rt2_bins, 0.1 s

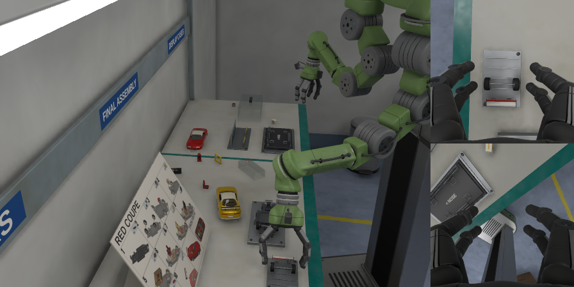R 162 -473 160, 10 -2 -100, -79 -60 -7, 72, tips 18 -44 147, 18 44 146, -18 44 146, -18 -44 146. L 517 455 55, 13 45 -88, 96 -27 0, 84, tips 18 50 146, 18 -50 146, -18 -50 146, -18 49 146. Base. Camera 830 1385 875, -12 -89 -44, -99 14 0

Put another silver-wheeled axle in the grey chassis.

0 128 128 128 128 128 128 109 128 128 128 128 128 128 128 128 128 128 128 128 128 129 123 128 128 128 85 128 128 128 128 128 128 128 128 128 128 128 128 128 128 128
